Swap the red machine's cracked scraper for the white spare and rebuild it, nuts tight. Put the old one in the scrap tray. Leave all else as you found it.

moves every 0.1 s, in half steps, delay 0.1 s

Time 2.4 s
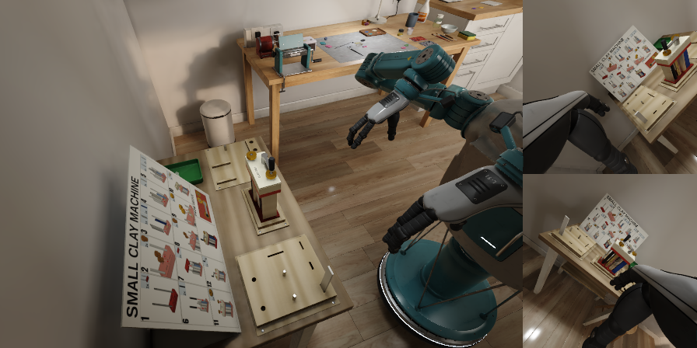C547 R575618392500600500403500478096t515488623i521606624m504606625e592601463 L563593303500600500597500523096t515512623i521394624m504394625e626571252

hold
R500496500 L502496500
R502484500e500494496 L502484500e492504503
R504468500500500502500e503484494 L504468500e487500507
R504458500e507470495 L504456500500500502500e493486511
R502450500e505466490 L504448500e494480515
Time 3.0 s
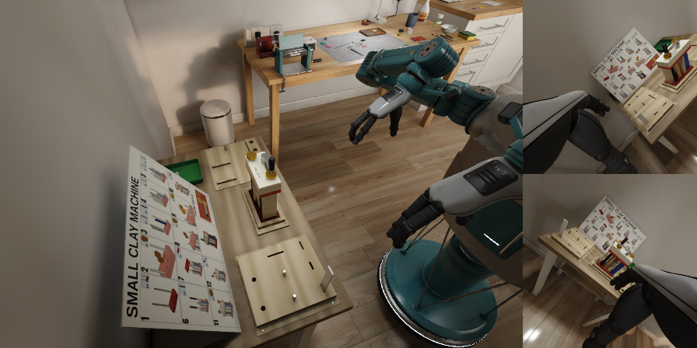C547 R576613392499600500403499478096t515488623i521606624m504606625e592599462 L564588303500600500597500523096t515512623i521394624m504394625e625571253

R500448500e505464490 L500448500e496476518
R500452500e509464495 L500454502e499472514
R502456500e510464497 L500456500e503470512
R500456500e510464497 L500456500e503470512
R500458500e510464499 L498460500e503470512
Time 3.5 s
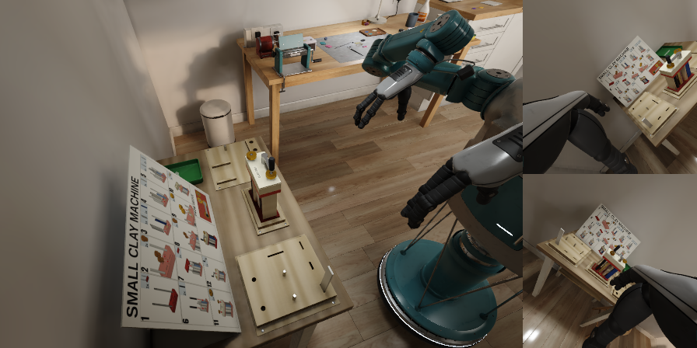C547 R576600392499600500403499478096t515488623i521606624m504606625e594590460 L564574303499600500597501523096t515512623i521394624m504394625e624564257

R498460500e510466497 L498462500e503472512
R498460500e508466497 L500460500e503470512
R500464500e508468497 L500464500e503472510
R500468500e508472497 L498468500e501476510
R498462500e509468495 L496462500e501476514
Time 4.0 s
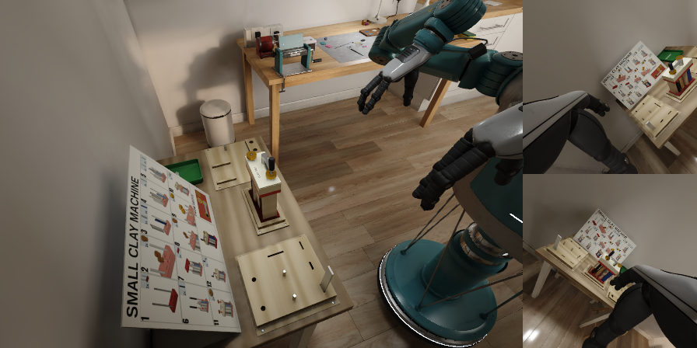C547 R576589392500600500403500478096t515488623i521606624m504606625e597580459 L564564303499600500597501523096t515512623i521394624m504394625e625557260

R498460500e509468495 L498462500e498476516
R498470500e510472497 L498470500e499480512
R498484498500500498500 L496486500500500498500e497492512
R498496498 Le493510509
hold
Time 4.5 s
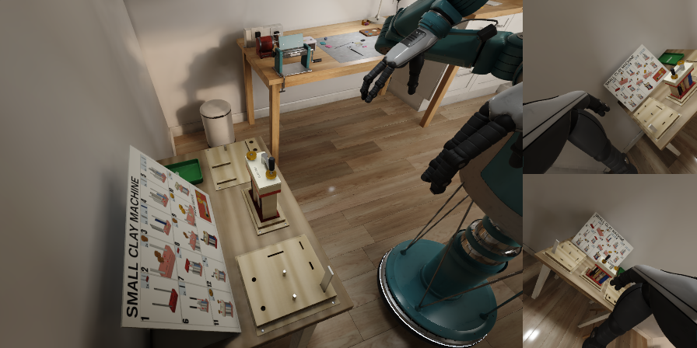C547 R576582391500600500403500478096t515488623i521606624m504606625e599573458 L563557303500600500597500523096t515512623i521394624m504394625e625551263

hold
hold
hold
B501499500
B507495502
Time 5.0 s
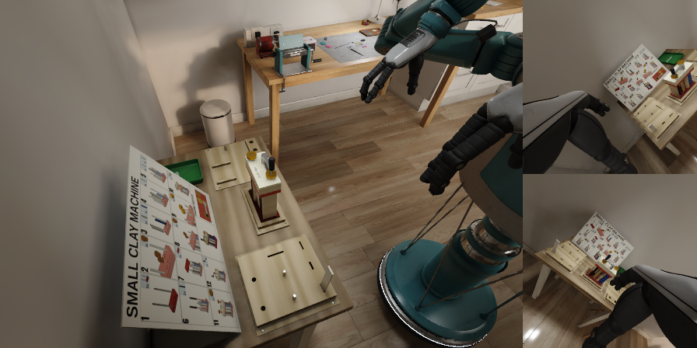C547 R575582391500600500403500478096t515488623i521606624m504606625e599573458 L563557303500600500597500523096t515512623i521394624m504394625e624553264

B517488505
B527480509
B535473511
B541469513
R498500502 B546466514
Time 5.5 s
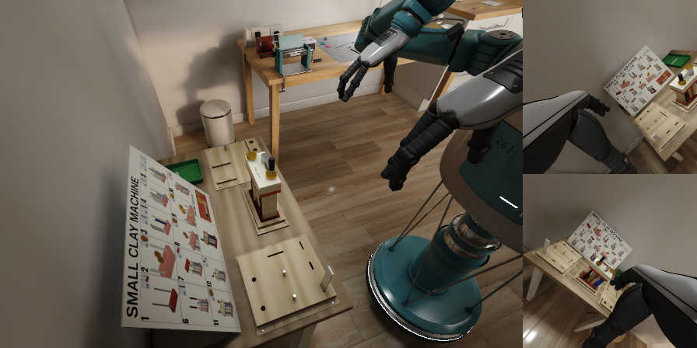C547 R560582395500600500403500475096t515488623i521606624m504606625e584573461 L550557306500600500597500526096t515512623i521394624m504394625e614553268

B550463515
B551462516
B550463516
B547465515
B543468514
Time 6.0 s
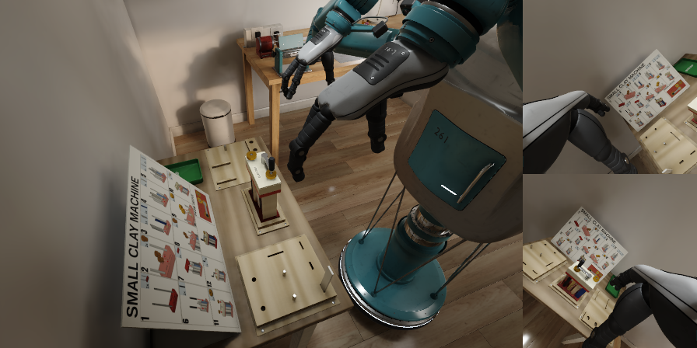C547 R526582400501600500405500469096t515488623i521606624m504606625e547573468 L521557311500600500595500531096t515512623i521394624m504394625e588553276

B536473512
B529479509
B520485506
B510492503
hold
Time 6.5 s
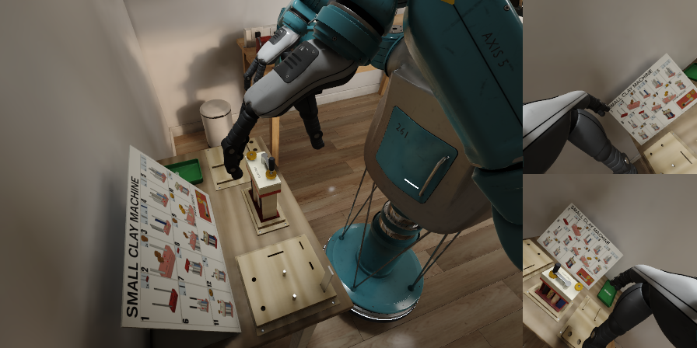C547 R505582402501600500406501466096t515488623i521606624m504606625e521573471 L504557312500600500594500535096t515512623i521394624m504394625e570553281

hold
hold
hold
hold
hold
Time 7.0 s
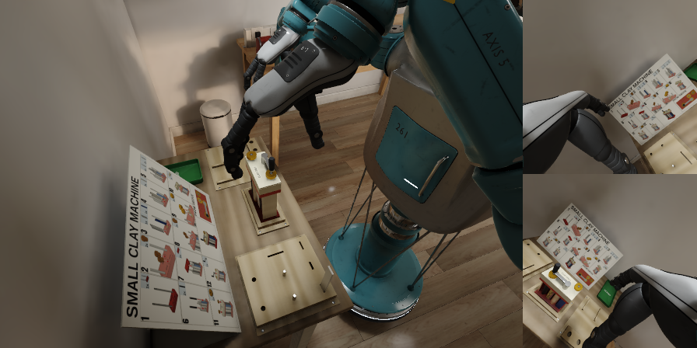C547 R505582402500600500406500466096t515488623i521606624m504606625e521573471 L504557312500600500594500535096t515512623i521394624m504394625e570553281

hold
Rm500499500
Ri498500500m500485500
Ri496500500m500453485
Ri495500500m501445465
Rm502458453
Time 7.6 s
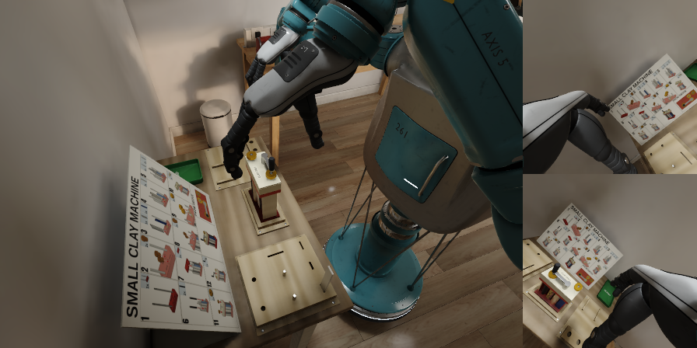C547 R505582402500600500406500466086t515488623i518605624m504573619e521573471 L504557312500600500594500535096t515512623i521394624m504394625e570553281

Ri498500500m502482464
hold
hold
hold
R498510491t500503501i500497501m500500499e501496504 L501508504502500500500
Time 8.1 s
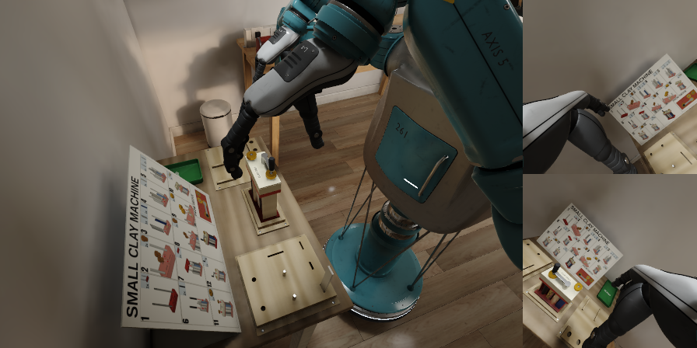C547 R505582402500600500406500466072t515488623i516605624m506544575e521573471 L504557312500600500594500535096t515512623i521394624m504394625e570553281

R495518485t500513503i500487503m500500497e501490502 L500516508506500501500t500499500i500501500e505506489
R494522480t500504501i500496501m500500499e501488502 L501528515509500504500m500501500e510508482
R494520480t500509502i500491502e500488500 L502536519511500505500t500501500i500501500m500501500e515512479
R494522480t500518502i500483502m500500498e500488500 L501546523515500506500t500500501e517516473
R494522480500502500500t500502499i500498499m500500501e499490498 L500552527519502507500t500499501i500501501m500502500e515526473
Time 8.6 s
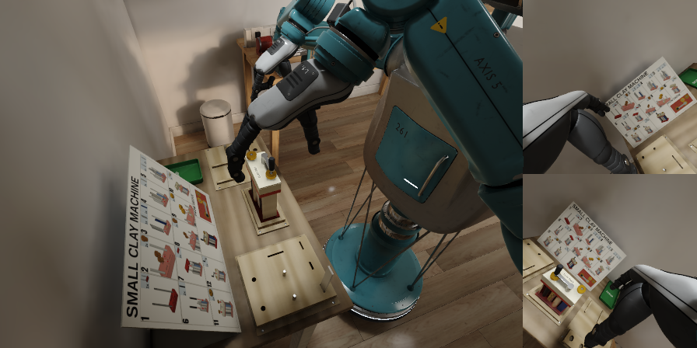C547 R504587397500600500406500466057t515497625i516595627m506544573e521571471 L505564316497600507594500535096t515512623i521396624m504394625e572555278

R494522480t500497498e496496493 L501558531521502507500e512538476
R494522480t500495499i500505499 L503562531521500507500i500502501m500502500e509550478
R494522480t501518500i501481500m500500498 L502562533521500507500t500499500
R494522480t500503500i500496500m500500501 L500560533521502507500t500498500m500502500
R494522480m500500501 L500562533521502507500t500498501i500501500
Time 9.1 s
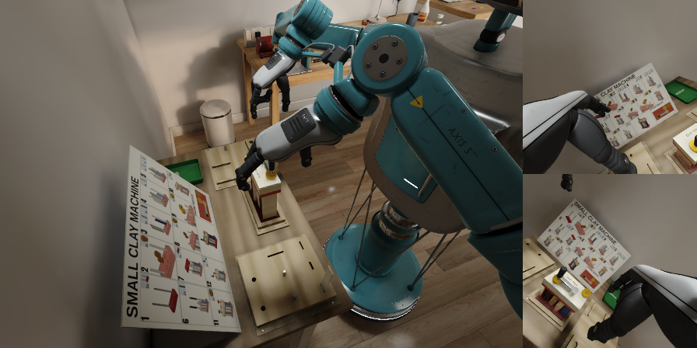C547 R503593392500600500406501466039t516509626i516582627m506544573e519570469 L505579326491596526594500534096t515509624i521397625m504397625e575565272

R494522480t499501499i499498499m500500501 L501562531521500507500i500501500m500502500
R494522480t500515499i500484499m500500497 L503562531521500507500i500501500
R494522480t500501499i500498499m500501500 L502562533521500507500t500498500i500501500m500502500
R494522480t500498500i500505500m500500501 L500564533520500509500t500494501i500503501
R496522481500502500500t500497500i500505500 L500564533521502509500t500498500i500502500m500502500
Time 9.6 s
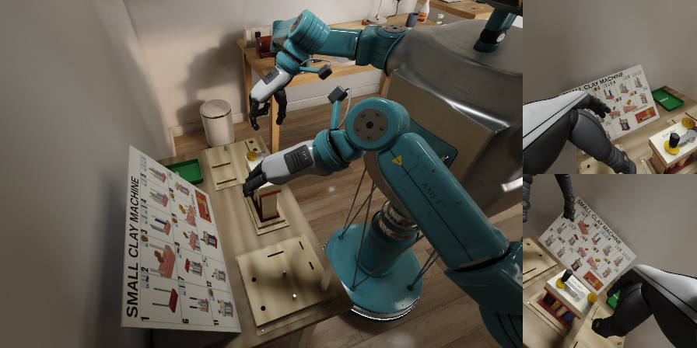C547 R501599387500600500406501466033t515513624i516579625m506544573e518573465 L505596335485589543594500534092t516507625i521400626m504399625e577581269

R496522481 L502564533521502507500t500496501i500503500m500502500
R494522480i500497500 L503562531521500507500t500490502i500507501m500505501
R494522480t500502500 L501560531521500507500t500499500i500499500m500501500e520552503
R494522480t500511499i500490499m500500498 L499556529519500507500t500495500i500502500m500502500
R494522480t500502500i500498500m500500499 L500548525515500506500t499506498i500498499m500499500
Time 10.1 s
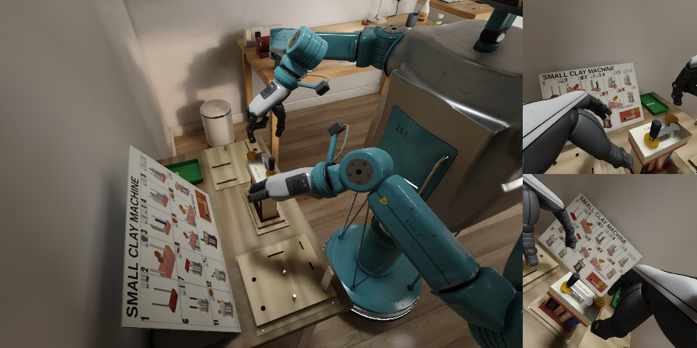C547 R500605381500600501406501467034t515512625i515580625m506543574e516577460 L505612344479578560594500533081t516499626i521404626m504403626e582597270

R494522480498500501500t500504500i500495500m500500501 L501538521513500505500t500501500i500501500m500502500
R496522483t500502500i500497500m500500501 L501528515510500502500t500505499i500498499m500499500
R495520485500502500500t501518497i502482497m500500498 L500520510506500501500
R496512489t500503500i500499500m500501500 L501510504m500499500
Rt501512498i501490498m500500499
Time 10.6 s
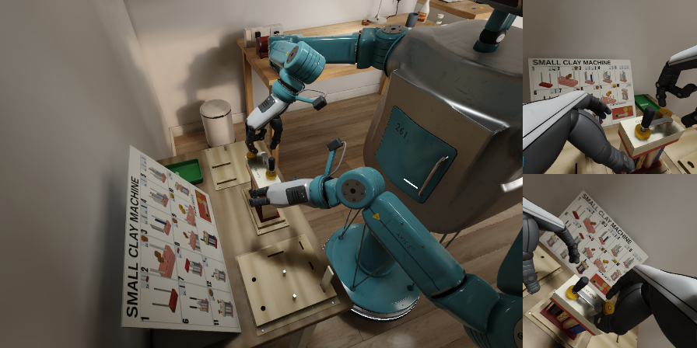C547 R498610377500600500405500468014t516526623i516566624m506544573e515580456 L505620349477571566594500533086t515503625i521403625m504403625e586606271

Rt499493501i498508501m500500501 L500500500
Ri499506501
Rm500500501
hold
Rt500499500
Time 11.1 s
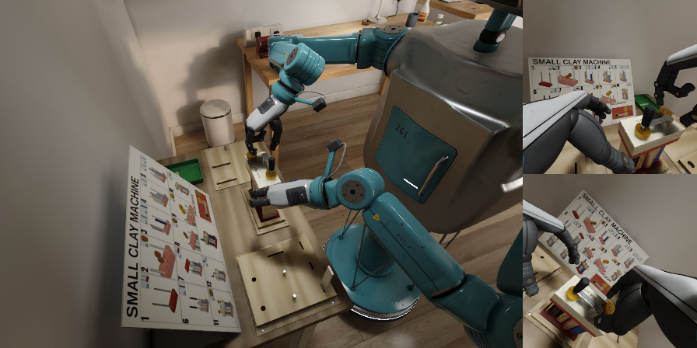C547 R498611376500600500405500468023t515520624i515573625m506544574e515580455 L505620349477571566594500533086t515504624i521403625m504403625e586606272

hold
Rt501502500i500498500 L500502502t500497500i500503500m500502500
R502506500t501507499i501494499m500500499 L495512513t500495501i500504501m500501500
R502512499500498502500t500502500i500498500m500500501 L492526525t500486501i500510501m500505500
R502518499t500505499i500494499m499500500 L490534533t500497500i500503500
R502522500t501515497i501484496m500500497 L490536533502500500500t500494500i500504500m500503500
R500526500t500502500i500497500m500500501 L489534530t501481499i500513500m500508500
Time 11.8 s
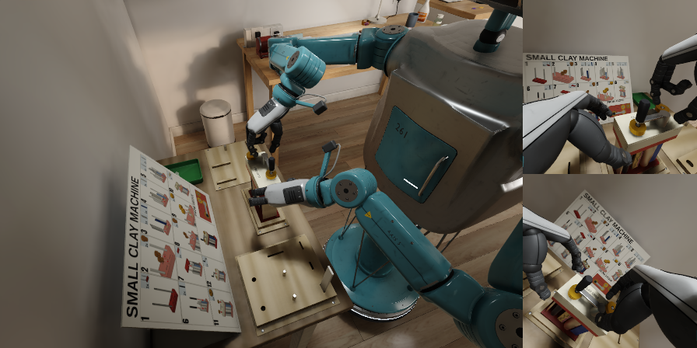C547 R499613376499600500406499467017t515524624i516569625m506544574e515581456 L503625353477571566594500533071t515494625i521411626m504407625e584609275

R500524500t501506499i501494499m501500500 L492530527t500501500i500499500m500501500
R500518500t501512497i502488497m500500497 L494518517t500488499i500509500m500507500
Ri502486496m500500497 Lt499509499i500494499m500499500
Rt501510497i501491497m500500497
Rt501512496i501489496m500500497 Lt500504499i500498499m500503499
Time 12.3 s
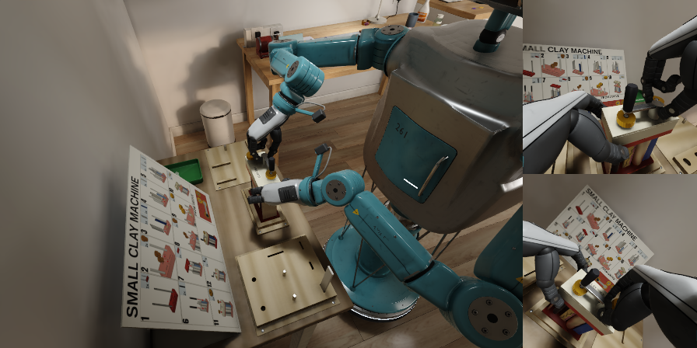C547 R499617376499600500406499467004t516533623i517560624m506544571e516584456 L502631359477571567595500533059t515489625i521416626m504413626e583613280

Rt502525490i503477489 Lt500501500i500499500m500505500
Rt504536482i506466481m500500497 Lt501500500m500505500
Ri505466480m500500497 Lt500501500m500505500
Rt506536481i503465479m500500497 Lm500505500
Rt508536481i505466480m500500497 Lm500505500
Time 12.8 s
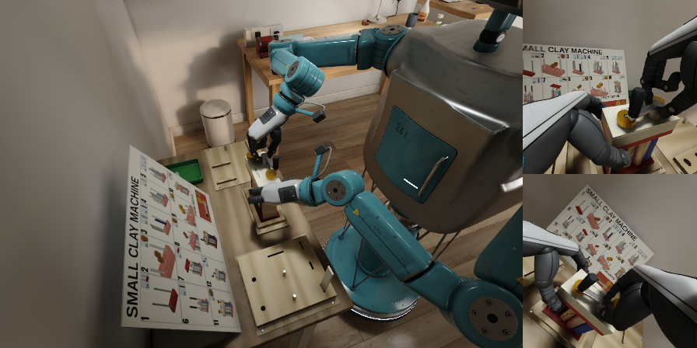C547 R499618376499600500406499467002t513534623i518559624m507544567e516584456 L502631359477571567594500533065t515494624i521411625m504417625e583613280

Rm500501498 Lt501483499i500510500m500505499
Rt510536480m500501498 Lt502466495i499522498m500510497
Lt504455488i499530495m500514496
Lt503459489i499524496m500516496
Lt504456486i500530493m501521495
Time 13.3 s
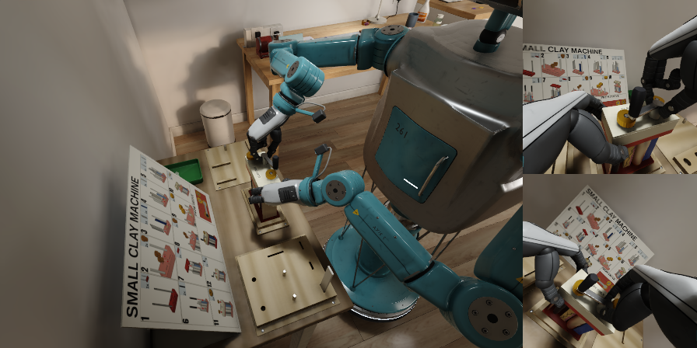C547 R499617376499600500406499467002t513534622i517559624m507545563e516584456 L502631359477571567595500533053t515487624i521418625m504419625e583614280

hold
hold
Lt503456485m501517495
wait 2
R500498500 L500500500
R500496500t510536480 L500504500
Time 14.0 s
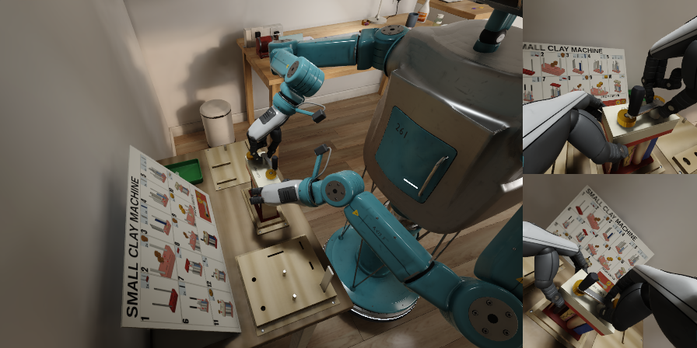C547 R499617376499600500406499467002t513534622i517559624m507545563e516584456 L502631359478570567595499533050t516486624i522419625m503423625e583613280

R500490500 L500506500
R500484500e498484500 L500508500
R500480500 L498510500498500501500
R500478500
R500490500t503535481i507465480 L500508500
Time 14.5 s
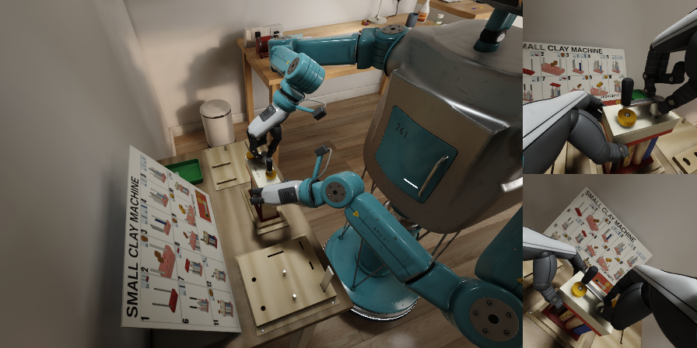C547 R499615376499600500406499467002t519535622i516559624m507545563e515582456 L502631359477570568595499532050t517486624i522418625m503424625e583614280

hold
hold
R500498502t500530486i506470484 L500506500t500462489i498526495m502512496
R500496502t499525489i505474487 L498504500t499467492i498523496m502510497
R500490500t498522491i504477490 L500500500t498470493i498520496m502509497
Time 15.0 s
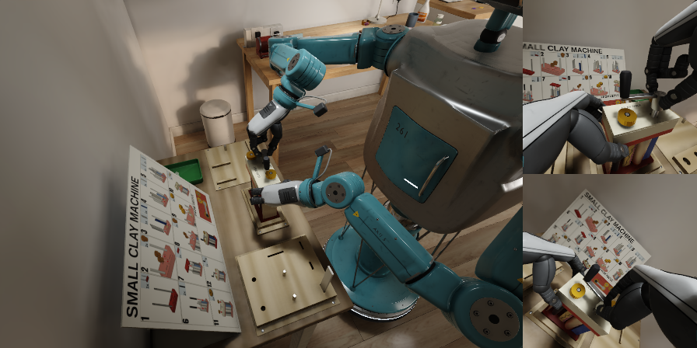C547 R499613376499600500406499467002t520535622i516559624m507545563e515581456 L502631359477570568595499532049t517486624i522418625m503425625e583614280

R500484500t499520492i504479491 L500498500t498473494i498518497
R498476500t499519493i502480492 L500496502t498474495i498517498m501508498
R500472500t501518494 Lt498476496
R500482500t505517494i499481492 L500496500t498477496i498517498m502508498
Rt504517494i503482493 L500496500i499516498
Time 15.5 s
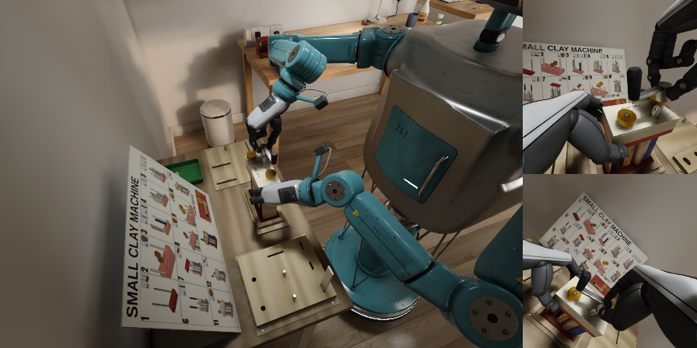C547 R499609376499600500406499467003t515534623i516560624m507545563e515579455 L502631359478570567595499533051t516487624i521418625m503423626e583614280

Ri503483493 Lt499478496
Rt502516494 Li499515498
hold
Ri503484494
Rt501516495 Lt498479497m502508498
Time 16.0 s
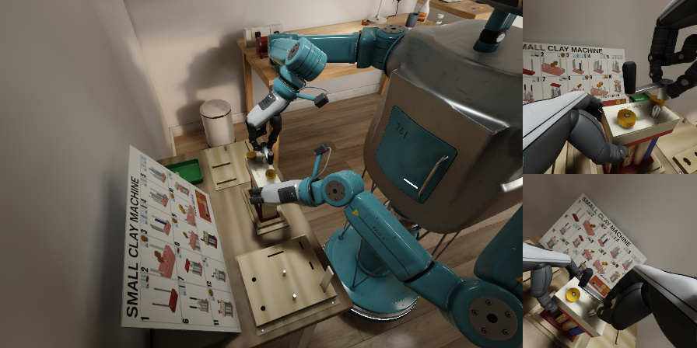C547 R499608376499600500406499467003t517534623i516560624m507545563e515578455 L502631359478571567594499533051t515487624i521418625m503423626e583614280

hold
hold
hold
L500494500
hold
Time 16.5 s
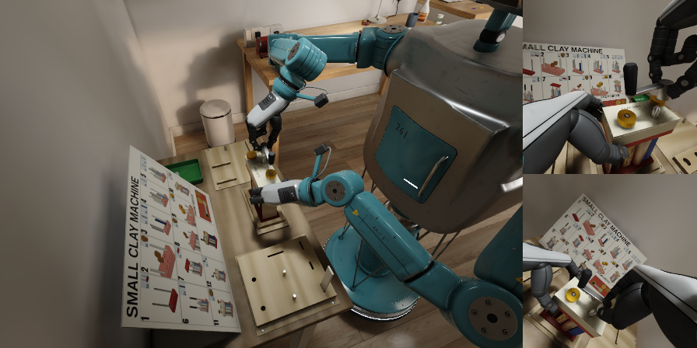C547 R499608376499600500406499467004t516533623i516560624m507545563e515578455 L502631359477570567594499533051t515487624i521418625m503424626e583614280

L502494499
hold
hold
hold
hold
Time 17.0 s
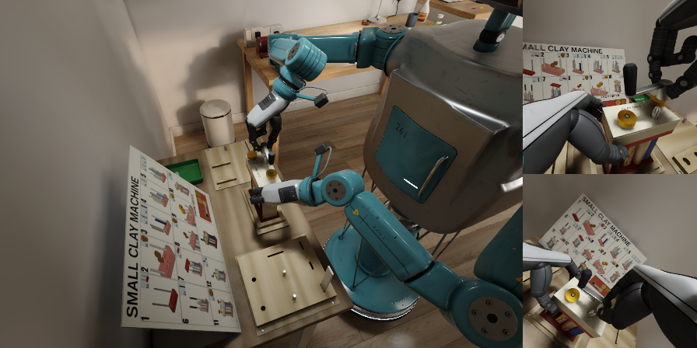C547 R499608376499600500406499467004t516533623i516560624m507545563e515578455 L502631359478571567594499533051t515487624i521418625m503424626e583614280

hold
R492498519498498500500 Lt499489499i499507500m501504499
R478500540496494499500 L501492496t501500500i500501500m500501500
R462500567494490499500 L506478485t500501500i500499500m500499500e502482482
R451502585492488498500 L512462468
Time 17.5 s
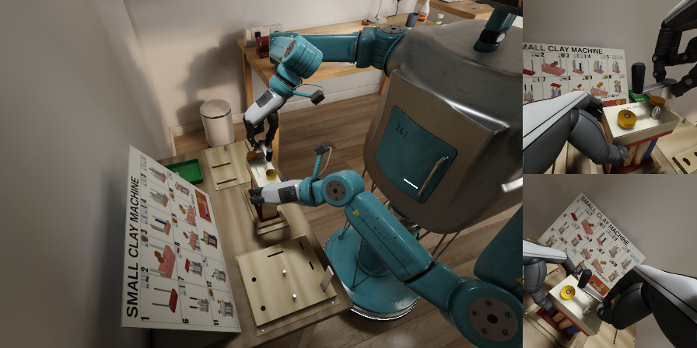C547 R496608380500600499406499466004t516533623i516560624m507545563e516579461 L502631359478570567594499533053t515488624i521418625m503423626e583613280

R445506596490488498500 L517448453t500499500i500498500m501501499
R442514597490486500500 L525450444498500500500t500500499i500498500m500501499
R443536593492486500500 L531454439492506498500t500506500i500493500m500491499
R449556587492486498500 L538460433484514496500t500511500i500488500m501485499
R452570581490484498500 L554468420477524495500t500512500i500487500m501485499
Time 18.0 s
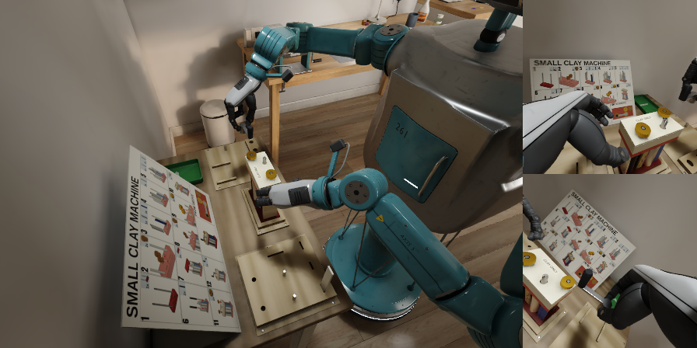C547 R482612404502600491411497454004t516533623i516560624m507545563e531580486 L507618347478572566595501531059t515491624i521415625m503419626e588605269

R452576581490484498500 L571474410469532493500i500493500e563426433
R453578579490486498500 L578476405463536493500i500499500
R451578579492486498500 L580478406462538495500i500501500
R451580579492486498500e504512501 L580480406462538497500
R454578575492486498500 L580480406463538500500
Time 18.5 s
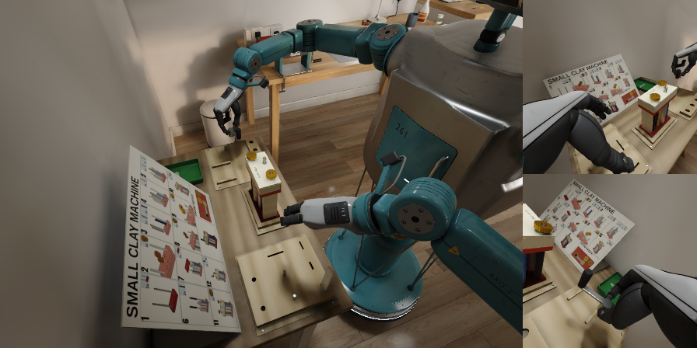C547 R469632426506598483418496443004t516533623i516560624m507545563e541583495 L526611322497589546600502504084t515503624i521404625m504404625e605588253

R463570563494488499500 L582478406463538501500
R473566547496490499500 L582480406462538503500
R483554527498494500500 L579482408464536506500
R493542511 L574484415467532509500
R500522502 L559488434476526507500
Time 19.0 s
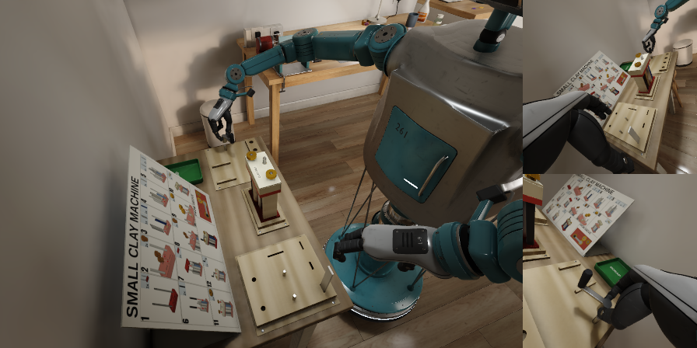C547 R461651441510597479424494436004t516533623i516560624m507545563e538590491 L547606296503599513595501470084t515503624i521404625m504404625e630577248

L541492456485518505500
L520496476491510502500
R498500500
hold
R500500500
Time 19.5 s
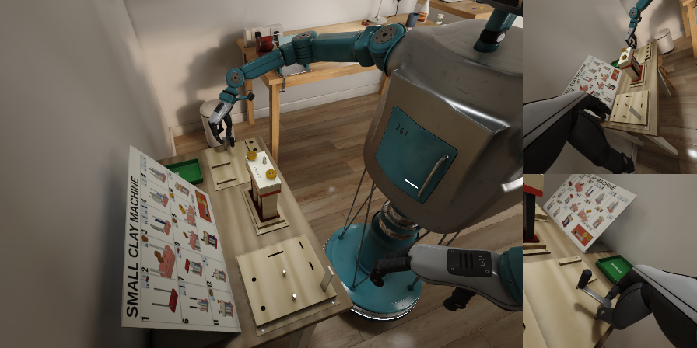C547 R460654441510597479424494436004t516533623i516560624m507545563e538591490 L557604285499600500590501456084t515503624i521404625m504404625e643573249

hold
hold
Rt500516494
hold
hold
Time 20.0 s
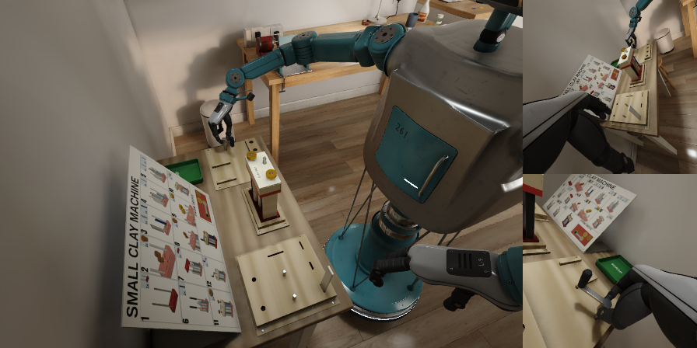C547 R460654441510597479424494436004t516533623i516560624m507545563e538591490 L556604285499600500590500456084t515503624i521404625m504404625e643573249

hold
hold
L500502500
Rt503515495
L500502500
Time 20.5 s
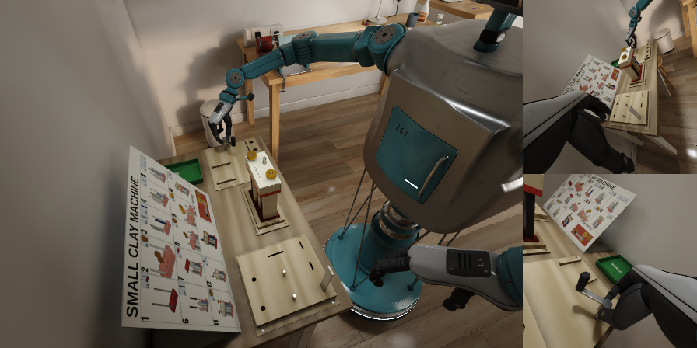C547 R460654441510597479424494436003t514534623i516560624m507545563e538591490 L556604285499600500590500456084t515503624i521404625m504404625e643573249

hold
hold
R500502500499506498500
R500506500499520494500
R500510500501522494500
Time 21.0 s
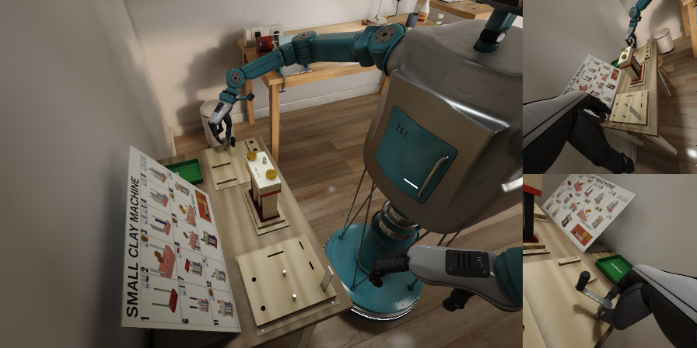C547 R460654441510597478423494437003t515534623i516560624m507545563e538591490 L556605285499600500590500456084t515503624i521404625m504404625e643573249

R500510500501512496500
R500510502
R500512500
R500512500
R500510500t503516495
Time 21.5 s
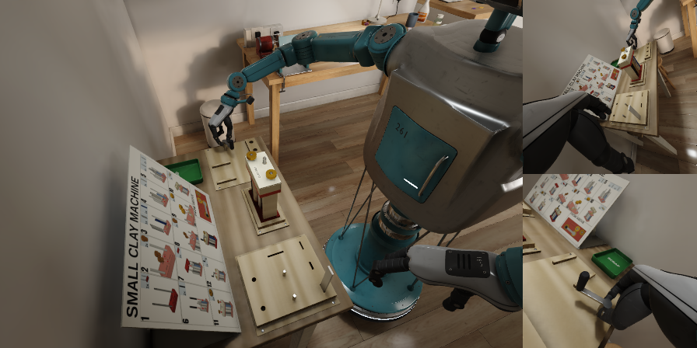C547 R460657441511597478417497445003t515534623i516560624m507545563e538591490 L556605285499600500590500456084t515503624i521404625m504404625e643573249

R500510500
R500512498
R500512498
R500510500
hold
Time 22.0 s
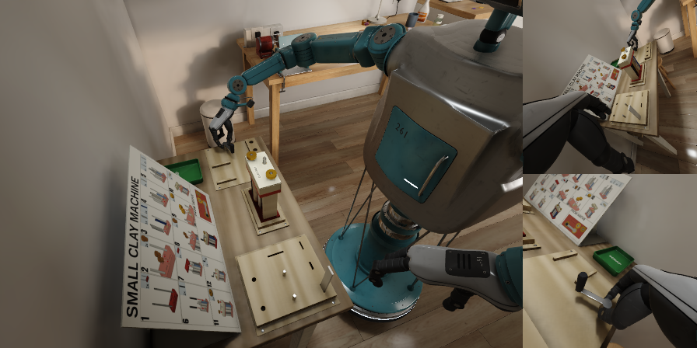C547 R460660441511597478417497445004t515533623i516560624m507545563e538592489 L556605286499600500590500456084t515503624i521404625m504404625e643573249

hold
Rt503514495i502486495
Rt501506498i500494498
Rt500499500i500501500
Rt500499500i500501500
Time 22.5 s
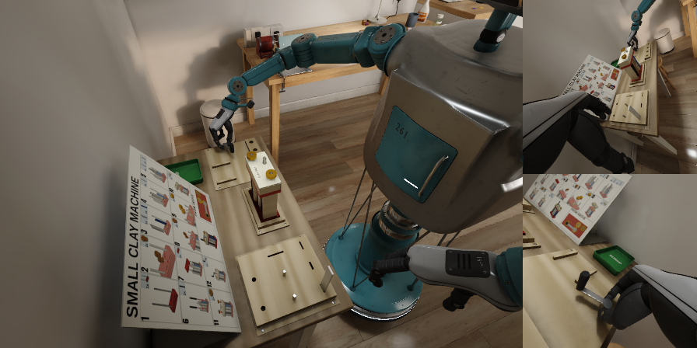C547 R460660441511597478417497445004t515533623i516560624m507545563e538593489 L556605285499600500590500456084t515503624i521404625m504404625e643573249

Rt500498500i501502500
Rt500498500i500502500
Rt500497500i500503500
Rt500497500m500500501
Rt500497500i499502500m500499505
R500488500t500497501i499503501m500500506
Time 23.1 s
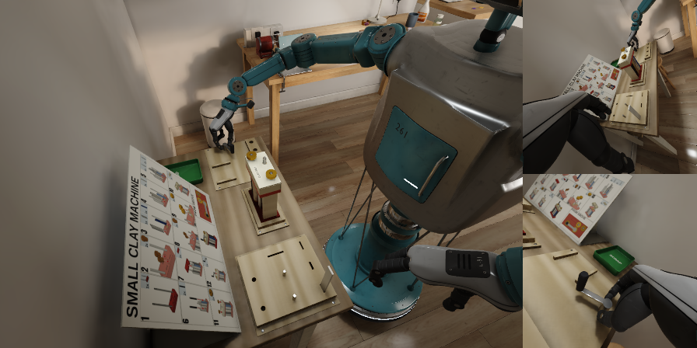C547 R460661441511597478417497445010t515529624i516564625m507545563e538593489 L556605285499600500590500456084t515503624i521404625m504404625e643573249

R500470500t500497501i499504501m500500506
R500450500t501497501m500500504
R500436498m500501503
R500440500t500498500i500502500m500500502
R500456500m500500502
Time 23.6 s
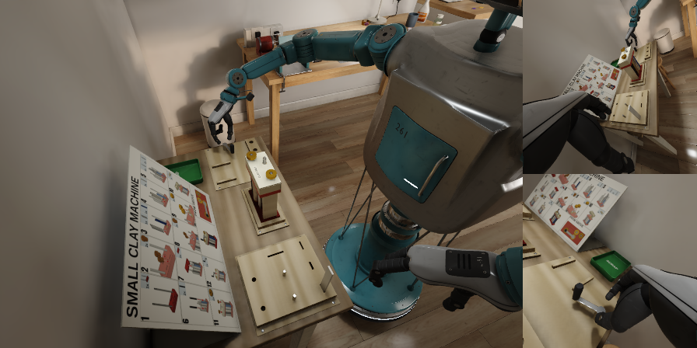C547 R460651441511597478417497445017t515525625i515569626m507544571e539589492 L556605285499600500590500456084t515503624i521404625m504404625e643573249

R500476502t500499500
R500490500m500500502
hold
hold
hold
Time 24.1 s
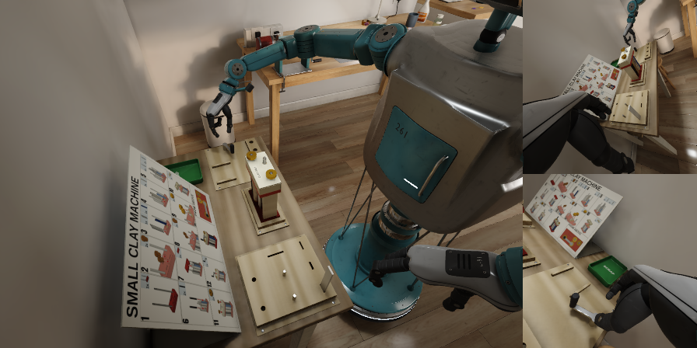C547 R460645441511597478417497445019t515523625i515571626m507544574e539587493 L556605285499600500590500456084t515503624i521404625m504404625e643573249

Rt500497500i500503500m499499503
Rt500488502i501514502m499502518
Rt500476501i503525501m498521541
Rt500470498i507529498m499544546
Rt500476496i506521496m501553531
Rt500486497i506511497m502543511
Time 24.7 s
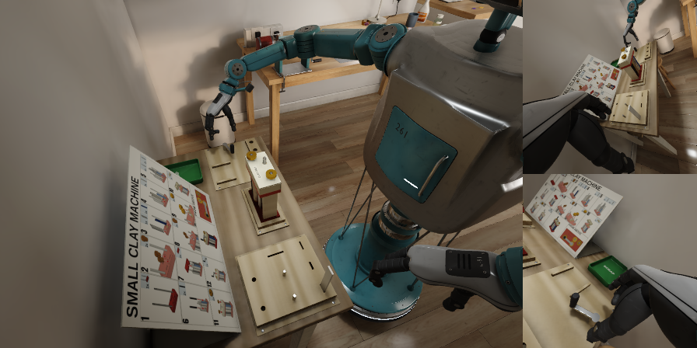C547 R460645441511597478417497445073t515497625i520599626m504572621e539587493 L556605285499600500590500456084t515503624i521404625m504404625e643573249

Ri503504499m502525501
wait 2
Rm500501500
hold
Rt500503501i500497501m500496500
R504494491502512500500t500502501i500498501m500498500
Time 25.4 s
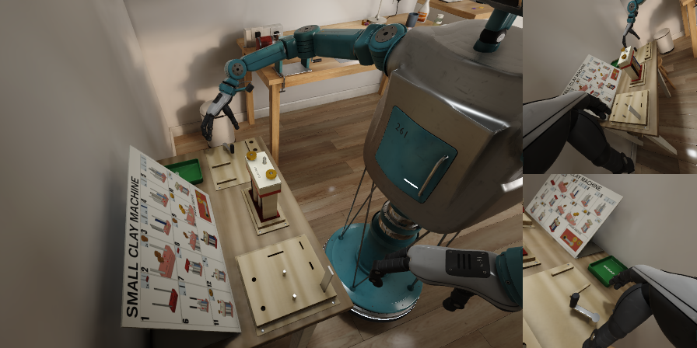C547 R460645441511597478417497445096t515488623i524606624m507607625e539587493 L556605285499600500590500456084t515503624i521404625m504404625e643573249

R514484475504528501500t500504501i500498501m499500500
R521474464504540501500t500503501i500498501m499500500
R525470456504546501500m500497500
R525468455506550501500t500503500i500496500m500496500
R524464452506554501500m500495500e484494488
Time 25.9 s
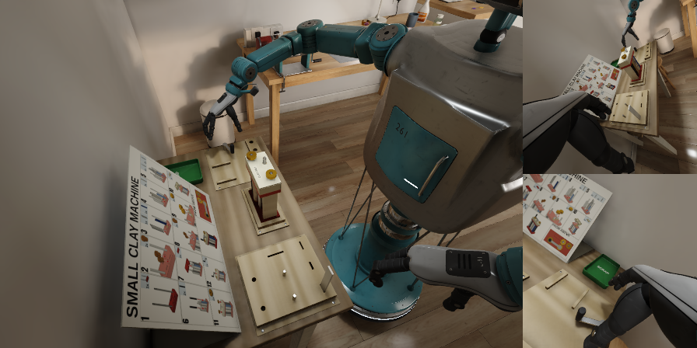C547 R464640434505598479405498468096t515492624i524602625m506604625e542583496 L556605285499600500590500456084t515503624i521404625m504404625e643573249

R524464450506556501500t500504500i500497500m500495500
R525464448506558499500t500503500i500497500m500495500
R525462448504558499500t500505501m500498500
R525462448504558499500t500501500i500500499m500499500
R525464448507558497500t500504500i500496500m500495500
